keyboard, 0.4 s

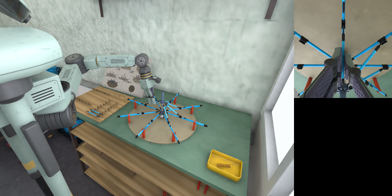R 30 458 763, 24 96 -15, 54 0 84, 3. Base. Camera 562, 0 50 87, 100 1 0

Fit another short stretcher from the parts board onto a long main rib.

> f7 x3
